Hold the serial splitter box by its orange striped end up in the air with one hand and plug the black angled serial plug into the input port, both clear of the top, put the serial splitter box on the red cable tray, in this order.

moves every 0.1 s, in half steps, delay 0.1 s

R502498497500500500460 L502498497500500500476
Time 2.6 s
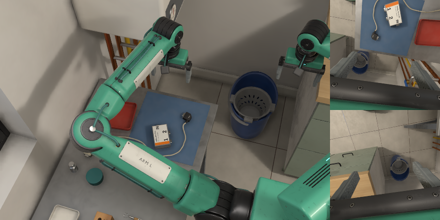C558 R593779444499600499405500530110e666737386 L489772448501600500405501530110e438727370

R498500496502494501460 L501498496
R492502497503486502460 L499500494
R484506498504476505463 L499504492497498500500
R474512498505464506500 L500506490
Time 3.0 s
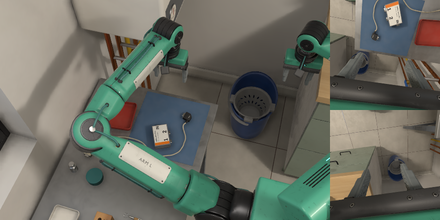C558 R592779445498600501403498524052e667737387 L489772447501600500405501530086e437727370

R468516499507452508500 L500508490497496500500
R463516500510444510500 L500510487497496500500
R461516498513442510500e493522510 L499512484496496499500
R458516499514442508500e491520508 L498512483496496499500
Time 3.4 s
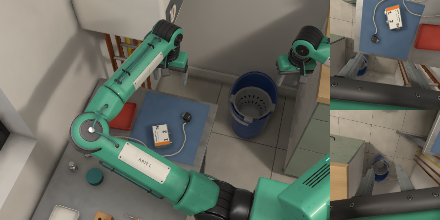C558 R584783445491599505401491488044e666742389 L489775446501600497404501527086e437728370

R458518499515442506500e490524510 L496514482496494499500
R458518499515442506500e490528510 L497516480493494500500
R461518498517442508500e490526510 L497520480493494500500
R461516498518444506500 L497522478493494500500
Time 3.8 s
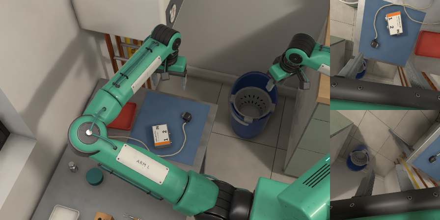C558 R575787445483598510416491447044e664747390 L488779442502600492403503523086e435730369

R461516498519444504500 L495522476493492500500
R458516499522442504500 L495522474492492501500
R460518500523444502500 L495526474492492501500
R463516500523446502500 L496526475490492500500
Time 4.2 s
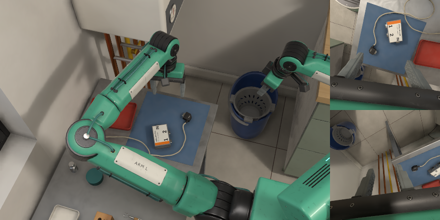C558 R567791446474595516445499416044e663752392 L486784438502599487402504518086e433734368

R461516498523444502500e487524508 L495524476490492500500
R460516497524444501500e488522506 L496524475492492501500
R460516497527446500500e485520506 L495524474492492501500
R460516497528446499500e489522504 L495524474492492501500
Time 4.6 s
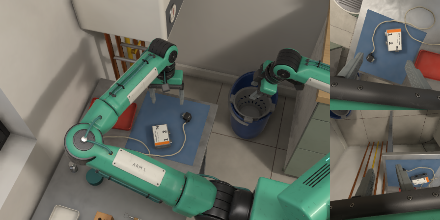C558 R558795446466592520483515403044e660757393 L485790433503598480401505511086e431739367

R463516500530448497500e482522507 L496524475492492501500
R463516500531448498500e485526506 L496526475492492501500
R461516498531448498500e486522505 L494524475492492501500e495510494
R460516497532450497500 L494524475490492500500e500488490
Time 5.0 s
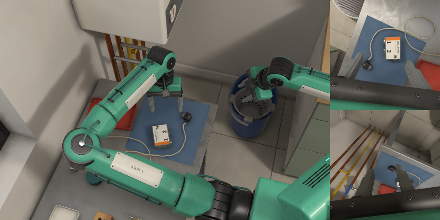C558 R549799447459587525520536409044e658761395 L484796429503597474400505505086e429743366

R460516497534450495500 L495524474490492500500e503482492
R463514500535452496500 L495524474492494501500e501492496
R462516501535452496500 L495524474492494501500e498504496
R461516498536452495500 L494524475492492501500e496506495
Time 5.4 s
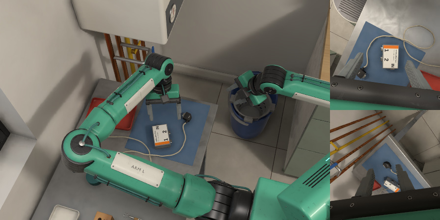C558 R541802447451582530551555434044e655765395 L482801424505595468400505500086e429741364

R461516498538454493500 L495524476490492503500e497504498
R461514498539454492500 L496524475492492504500e499504502
R461516498540454493500 L496526475493494502500
R461516498540456493500 L495526476492494501500
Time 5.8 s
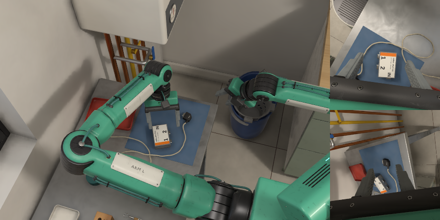C558 R532806447445576534571564472044e651768396 L481807419505593462400503493086e428742363

R461516498542458491500 L494526478492494501500
R461514498543458490500 L496526479493494502500
R461514498543460490500 L497524480493494502500
R463514500544460491500e476502502 L498524483
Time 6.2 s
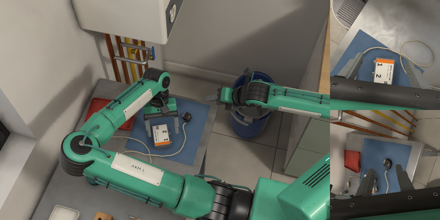C558 R523810447438569538578561516044e647771397 L480813415506590457401501489086e428742362

R463516500546462489500 L500524487496496502500
R461514498547462488500 L500522490
R462514497547464488500 L499520494
R462514497547466488500 L501518496
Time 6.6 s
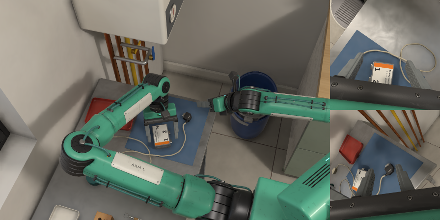C558 R515813448433561542572542555044e642771397 L479819413506589455401500486086e428743363

R464516498547468488500 L502514497
R463520500547468488500 L501512498500500500500
R468532499541472488500 L501510498
R477548498532480491500 L501510498
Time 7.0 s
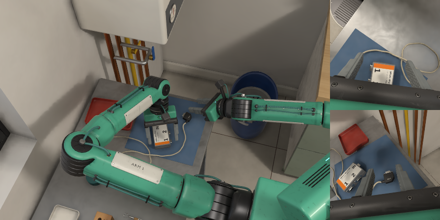C558 R507817448429554544560516578044e636771397 L480822413506589455401500486086e428745364

R488548496518490496500 L501506496
R495538496508496499500 L501504496
R501522496
L502500497
